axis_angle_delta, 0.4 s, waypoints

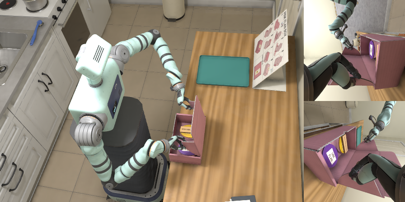R 423 -120 1004, 73 -6 -68, 11 99 4, 0, tips 6 37 101, 17 32 97, 4 52 105. L 424 118 1002, 72 -29 -63, 14 95 -27, 0, tips -6 -26 100, 16 -24 97, 3 -39 104. Base. Camera 601 -829 2454, -22 54 -81, 97 20 -13

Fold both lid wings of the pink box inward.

right position: 0.0 0.0 0.0; gripper: 2.1; thumb: 0.5 -1.4 0.3; index: 0.1 2.6 0.9; middle: -0.1 0.4 0.0
left position: 0.0 0.0 0.0; gripper: 2.9; thumb: 2.5 1.3 0.5; index: 0.2 -3.0 0.8; middle: 0.0 -1.5 0.1
base: 0.0 0.0 0.0
